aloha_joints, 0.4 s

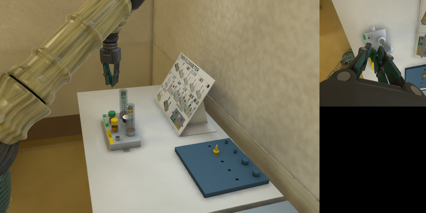R joints 124 4 50 86 -48 -62 32, 767 126 230, 0 -1 -100, 44 -90 1, 19. Torso joints 691. Base. Camera -102 -822 743, 71 54 -45, 62 -78 3
[2.168, 0.067, 0.865, 1.499, -0.840, -1.091, 0.563, 0.17, 0.691, 0.000, 0.000, 0.000]

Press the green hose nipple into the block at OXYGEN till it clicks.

[2.086, 0.012, 0.831, 1.481, -0.880, -1.006, 0.589, 0.10, 0.691, 0.000, 0.000, 0.000]
